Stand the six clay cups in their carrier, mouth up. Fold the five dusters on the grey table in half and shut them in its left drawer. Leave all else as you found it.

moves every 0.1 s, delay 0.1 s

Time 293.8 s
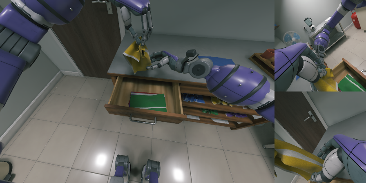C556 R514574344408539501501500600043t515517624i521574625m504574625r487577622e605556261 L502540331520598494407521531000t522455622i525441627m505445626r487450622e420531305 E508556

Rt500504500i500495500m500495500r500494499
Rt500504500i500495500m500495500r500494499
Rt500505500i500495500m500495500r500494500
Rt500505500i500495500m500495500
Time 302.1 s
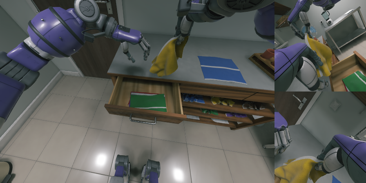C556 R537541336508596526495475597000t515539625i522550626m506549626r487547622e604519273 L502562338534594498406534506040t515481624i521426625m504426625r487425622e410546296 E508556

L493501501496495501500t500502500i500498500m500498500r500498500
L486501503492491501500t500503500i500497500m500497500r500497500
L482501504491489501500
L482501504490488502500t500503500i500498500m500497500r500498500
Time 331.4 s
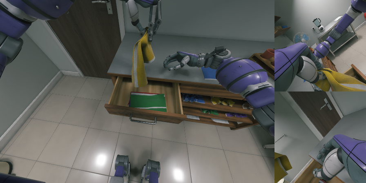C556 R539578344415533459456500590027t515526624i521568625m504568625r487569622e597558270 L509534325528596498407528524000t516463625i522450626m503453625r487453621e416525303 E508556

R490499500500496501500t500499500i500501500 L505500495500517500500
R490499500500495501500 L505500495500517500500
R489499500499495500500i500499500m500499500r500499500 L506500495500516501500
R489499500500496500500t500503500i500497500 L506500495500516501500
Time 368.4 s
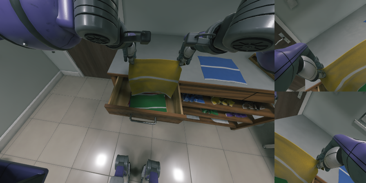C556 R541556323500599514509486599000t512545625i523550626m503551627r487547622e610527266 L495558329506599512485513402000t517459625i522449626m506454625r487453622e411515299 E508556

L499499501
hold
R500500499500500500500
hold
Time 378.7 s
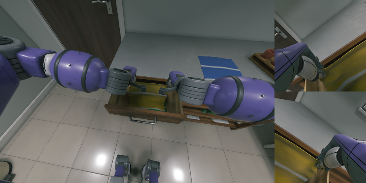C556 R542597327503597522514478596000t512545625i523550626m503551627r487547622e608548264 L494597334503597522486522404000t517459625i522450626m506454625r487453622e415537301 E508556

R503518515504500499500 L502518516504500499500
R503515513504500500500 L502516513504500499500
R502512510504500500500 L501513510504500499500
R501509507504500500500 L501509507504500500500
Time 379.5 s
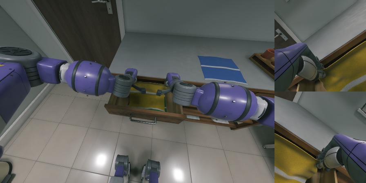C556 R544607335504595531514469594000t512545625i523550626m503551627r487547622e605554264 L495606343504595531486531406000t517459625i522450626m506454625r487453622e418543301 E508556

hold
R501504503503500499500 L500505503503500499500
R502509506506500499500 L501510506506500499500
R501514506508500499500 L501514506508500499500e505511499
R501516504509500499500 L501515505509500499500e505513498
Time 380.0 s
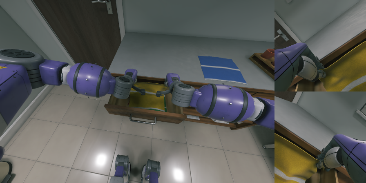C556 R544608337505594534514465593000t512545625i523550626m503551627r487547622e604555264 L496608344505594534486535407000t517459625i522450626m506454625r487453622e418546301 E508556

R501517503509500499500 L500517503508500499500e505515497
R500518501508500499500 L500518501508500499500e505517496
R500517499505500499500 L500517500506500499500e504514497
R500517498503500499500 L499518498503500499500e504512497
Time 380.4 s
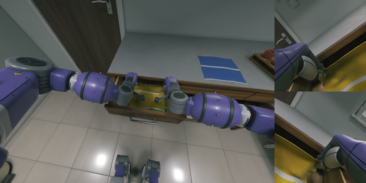C556 R544615339507589545513454588000t512545625i523550626m503551627r487547622e602561262 L496615346506589545487546412000t517459625i522450626m506454625r487453622e421552300 E508556

R500515497502500500500 L499516497
R500515494 L499515494
R500512493499500500500e499503499 L499512493
R499509493498500500500e499500500 L498508493499500500500
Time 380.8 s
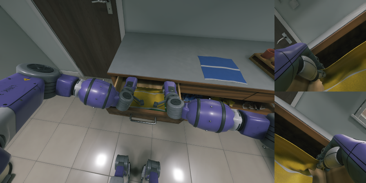C556 R544622337507587548513451586000t512545625i523550626m503551627r487547622e601565260 L496622345507588547487548413000t517459625i522450626m506454625r487453622e422556299 E508556

R499504496 L498504496
L499502498
hold
hold
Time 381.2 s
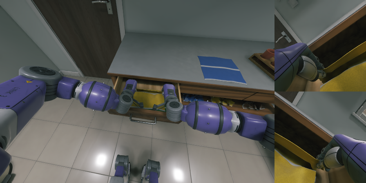C556 R544625335507588546513453587000t512545625i523550626m503551627r487547622e600565260 L495624343507588547487547413000t517459625i522450626m506454625r487453622e422558298 E508556

hold
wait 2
R500501496498500501500 L499501496498500501500
R499501491496500501500 L499501492496500501500
R498502488493500501500 L498501488493500501500
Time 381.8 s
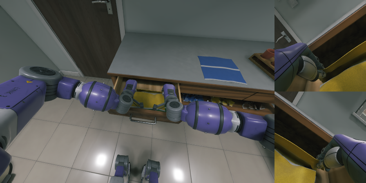C556 R544625335507589545513454588000t512545625i523550626m503551627r487547622e601565260 L495625342507589546487546412000t517459625i522450626m506454625r487453622e422558298 E508556

R498502486492500501500 L497502486492500501500
R498501485491500501500 L497502485491500501500e496494502
R498502484490500502500 L497502484490500502500
R498502484490500502500e504493501 L498502484490500502500
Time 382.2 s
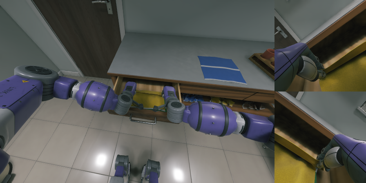C556 R543625329505593536514464592000t512545625i523550626m503552627r487547622e602564259 L494625336506593536487536408000t517459625i522450626m506454625r487453622e420556298 E508556

R498501484491500501500 L498502484491500502500
R498502485492500501500 L498502485492500501500
R498503485492500501500 L497502485492500501500
R498502487493500501500 L498502488493500501500
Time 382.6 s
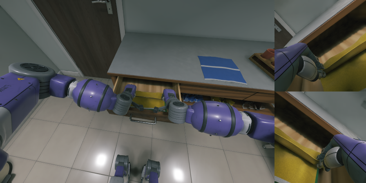C556 R542626322504597523514477596000t512545625i523550626m503552627r487547622e604562259 L493626329503597523486523404000t517459625i522450626m506454625r487453622e419554298 E508556

R499501490495500501500 L498501490495500501500
R500500494
hold
L500500500
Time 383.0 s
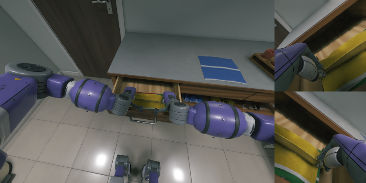C556 R541627317502599516514484598000t512545625i523550626m503552627r487547622e604562259 L493627324502599516486516402000t517459625i522449626m506454625r487453622e418554298 E508556

R500500501499500500500
hold
hold
hold
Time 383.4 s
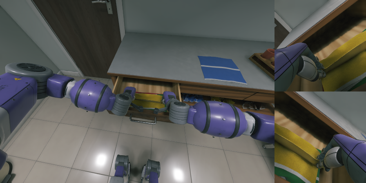C556 R541627317502599515514485598000t512545625i523550626m503552627r487547622e604561259 L493627324502599516486516402000t517459625i522449626m506454625r487453622e418554298 E508556

R500500497 L500500497498500500500
R500500495499500500500 L499500495
R500500495 L499500496
R500500498499500500500
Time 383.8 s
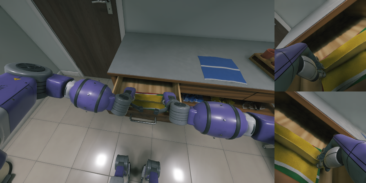C556 R541627316502599514514485598000t512545625i523550626m503552627r487547622e604562258 L492627323503599514486514402000t517459625i522449626m506454625r487453622e418554297 E508556

hold
R500500501
hold
hold
Rt507533484i496479490m502488493 Lt502469484i497520490m499508495
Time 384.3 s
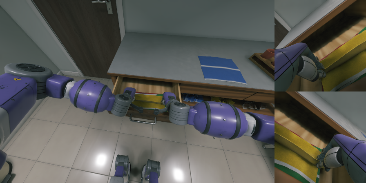C556 R541627316502599514514486598000t512545625i523550626m503552627r487547622e604562258 L492627323502599514486514402000t517459625i522449626m506454625r487453622e418554297 E508556

Rt505519492i497489495m501495496r500506500 Lt501481491i498509496m499500497r500494500
Rt503496498i499505499m500509499r500512500 Lt499501498i499495499m498488501r500488500
Rt504488499i499512500m500515500r500515501 Lt498513500i499487500m498483500r500484501
Rt504483500i500512499m500512498r500509500 Lt498516501i500485500m499483501r501491500
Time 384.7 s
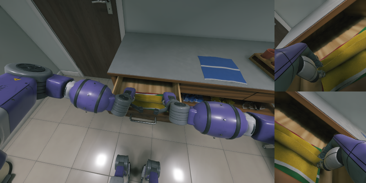C556 R541627316502599514514486598000t512545623i521554625m503557626r487556622e604562258 L492627323502599514486514402000t517458623i521444626m505448624r487444622e418554297 E508556

Rt503482501i499513500m500506499r500507500 Li500490499m499489500r500493499
Rt500491501i500506500m500501499r500504499 Lt500504500i500497499m499496500r500496499
Rt499497500i500501500 Li500501500
Rt499501500
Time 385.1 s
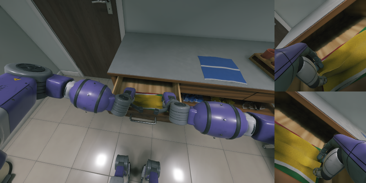C556 R541627316502599514514486598025t516527624i521567625m504566625r487565622e605561258 L492627323502599514486514402023t515472624i521434625m504434625r487435621e417554297 E508556

hold
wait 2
R500493500498500501500 L500493500497500501500e500492504
R500486500496500501500 L500486500495500501500e499486505
R500480501494500501500 L500479501494500501500e497483505
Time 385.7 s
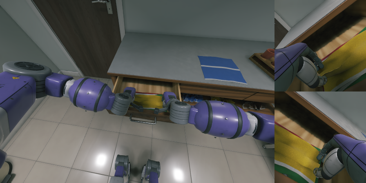C556 R541625315502599512515488598023t515528624i521565625m504566625r487566621e605561259 L492625323502599512486512402023t515472624i521435626m503434625r487434621e418553298 E508556

R501478503493500501500 L501478503494500501500e497482505
R501481507493500501500 L501482508493500501500
R502485511493500501500 L502486512493500501500
R501493509 L501493508
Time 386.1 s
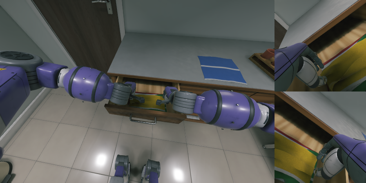C556 R541617317500600503515497599023t515528624i521565625m504566625r487566621e606555261 L493617325501600503485503401023t515472624i521435626m503434625r487434621e417546300 E508556

hold
hold
hold
hold
R501490500t500499500i500501500r500501500e502492502 L501503501500496499500t500499500i500501500r500502500
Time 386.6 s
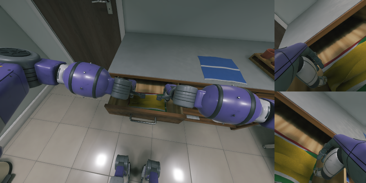C556 R541616319500600500515500599023t515528624i521565625m504566625r487566621e606554263 L493616326500600500485500401023t515472624i521435626m503434625r487434621e417544301 E508556

R501478501500499500500t500498500i500502500m500501500r500502500 L502506502501491497500t500493499i500504499m501501500r500503500
R502473503 L503508501502489497500t500499501i500503500r500501500
R502474503500498500500t500498500i500502500m500502500r500502500 L503509501502488497500t500497500i500503500m500504500r500503500
R503477503r500502500 L502508501501489497500i500502500
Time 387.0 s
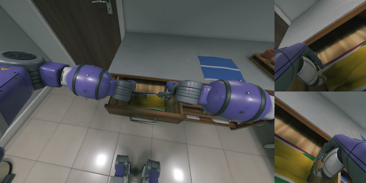C556 R542609319500600500514500599025t515527624i521567625m504567625r487567621e607550263 L494618326503600502496502400017t515468624i521438625m504435625r487436621e419547301 E508556

R504478503t500498500i500502500m500502500r500502500 L502508500501489497500t500496500i500503500m500504500r500504500
R504481504500499500500 L502509500502491497500t500499500i500501500m500499500
R505483505501499500500t500498500i500502500m500502500r500502500 L501510499502492498500t500492498i500505499m500502500r500503500e507508500
R506486504m500502500 L500510499501493498500t500499500i500502500
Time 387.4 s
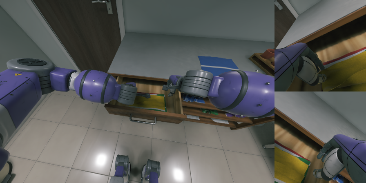C556 R543600321500600501512500599029t515525624i521569625m504569625r487569621e609546263 L495622327507600504511504401012t515466624i521440625m504438625r487440621e422552300 E508556

R508488504t500497500i500502500m500503500r500502500 L501511499501494498500t500498500i500503500m500504500r500503500
R510488505r500502500e506489496 L501512498501494499500t500500501m500504500
R512489506t500497500i500503500m500502500r500503500 L501510498501493499500t500497500i500504500m500504500r500504500
R515489506i500502500r500502500 L501507498501493498500t500497500i500504500m500504500r500505500
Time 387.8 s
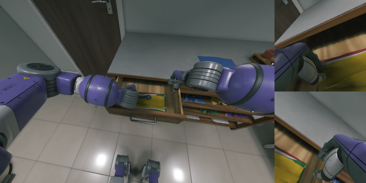C556 R546594322500600501512499599035t515522624i521571625m504572625r487572621e611542262 L495626326509599507521505402006t515463624i521444625m504442625r487443621e424556300 E508556

R518490506t501498500i500502500m500502500r500502500 L501505497501494498500t500496500i500505500m500504500r500505500
R520490506 L502503496500496499500i500505500m500504500r500505500
R523491507t500497500i500502500m500503500r500502500 L504501495t500497500i500505499m500505500r500505500
R525492507i500502500 L506501493t500495500i500505498m500505500r500504500
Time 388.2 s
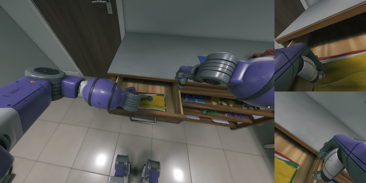C556 R553590325500600501512499599039t515520624i521574625m504574625r487574621e614538258 L496628325510599508529505404000t515460624i521448626m504447625r487449622e426559299 E508556

R526493507t500497500i500503500m500502500r500503500 L507501492i500504499m500505500
R528493507 L508500492t500494500m500504500
R529494508t500498500i500502500m500502500r500503500 L508500493t500493498i499503499m500501499
R532495509 L509500494t501485495i498509497m501504498e510501503
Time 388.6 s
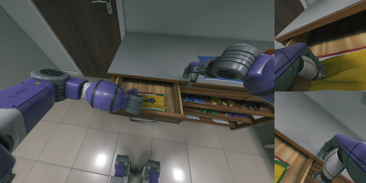C556 R564587328500600501511499599045t515517624i521577625m504576625r487577621e618536251 L498629322510599508529505404000t515459626i522449626m504452626r487453622e429561299 E508556

R534497509t500498500i500502500m500503500r500502500e506491487 L510500496t503473489i498516493m501508496
R535497509 L510500497t505464482i497523489m501512494
R533498508 L510500497i499523489m501511494
R521500505 L510500497
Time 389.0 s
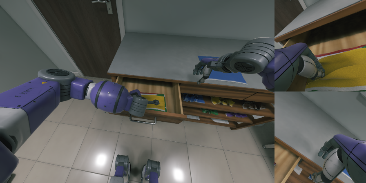C556 R578585332500600501511499599049t515515624i521579625m504579625r487580621e620533246 L502629320510599508529505404000t514456625i519448626m504453625r487453622e433561300 E508556

R509500502 L512500497
L512500497
L512500496
L512500497
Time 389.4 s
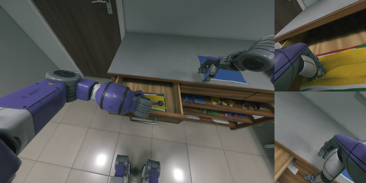C556 R584585333500600501511499599050t515515624i521579625m504580625r487580621e621532244 L507629319510599508529505404000t514453624i522449626m504453625r487453622e437563300 E508556

L513500497
L508500499
hold
hold
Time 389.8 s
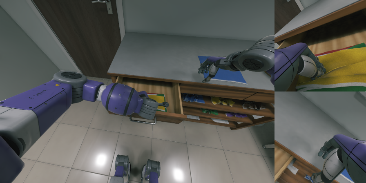C556 R584585333500600501512499599050t515515624i521579625m504580625r487580621e621532244 L512629317510599508529505404000t514453624i522449626m504453625r487453622e442565300 E508556

L500500500
hold
hold
Lt501503500i499501499m500497500r500496500
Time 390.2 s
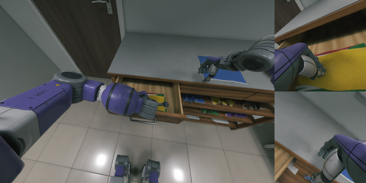C556 R584585333500600501512499599050t515515624i521579625m504580625r487580621e621532244 L512629318510599508529505404000t514453624i522449626m504453625r487453622e442565300 E508556

hold
Lm500497500
Lt501491497i499508498m500501499
Li499507498
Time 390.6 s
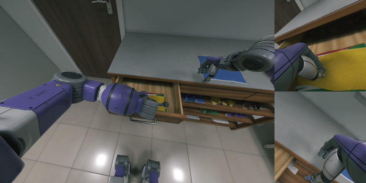C556 R584585333500600501512499599050t515515624i521579625m504580625r487580621e621532244 L512629318510599508529505404000t515457625i521447626m504450625r487449622e442565300 E508556

Lt500497499i500503499m501500500
Lt500499499
hold
Lt500497499m500501500
